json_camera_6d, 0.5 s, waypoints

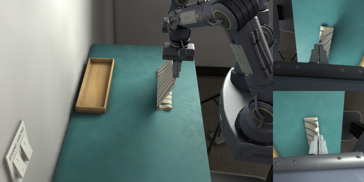R 157 -186 1506, -2 79 61, 100 5 -4, 2. L 147 -64 1348, -2 79 61, -100 -5 4, 2. Base. Camera 1783, 1 -79 -61
{"right": {"position": [0.157, -0.186, 1.506], "rotation": [0.062, -0.606, 0.793, 0.998, 0.050, -0.039], "gripper": 0.002}, "left": {"position": [0.147, -0.064, 1.348], "rotation": [-0.066, 0.611, -0.789, -0.998, -0.053, 0.042], "gripper": 0.002}, "base": [0.000, 0.000, 0.000]}

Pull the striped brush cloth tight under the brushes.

{"right": {"position": [0.228, -0.114, 1.557], "rotation": [0.061, -0.605, 0.794, 0.998, 0.046, -0.042], "gripper": 0.000}, "left": {"position": [0.218, 0.008, 1.399], "rotation": [-0.065, 0.611, -0.789, -0.998, -0.049, 0.045], "gripper": 0.000}, "base": [0.000, 0.000, 0.000]}
